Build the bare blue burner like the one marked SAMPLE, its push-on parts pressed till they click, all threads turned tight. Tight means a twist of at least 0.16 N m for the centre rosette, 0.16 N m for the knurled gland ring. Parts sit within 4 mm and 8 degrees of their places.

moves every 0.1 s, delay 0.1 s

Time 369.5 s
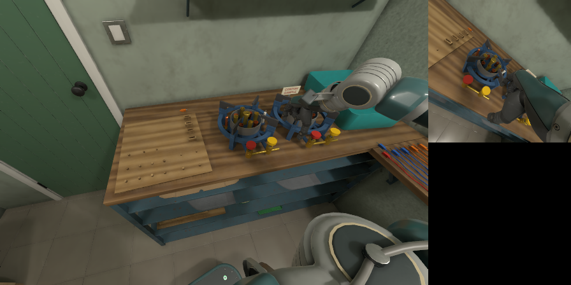C549 R566588344500600500477500597050t515502624i515591626m506543574r490540566l479539559e623545255 E472548

hold
hold
hold
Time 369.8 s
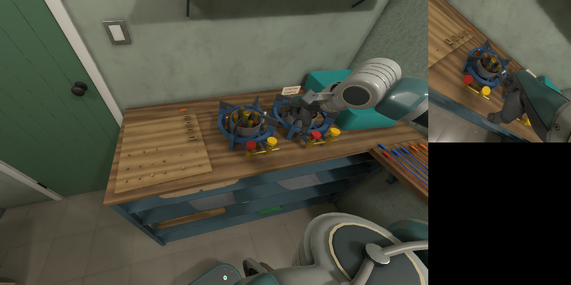C549 R566588344500600500477500597050t515502624i515591626m506543574r490540566l479539559e623545255 E472548

done
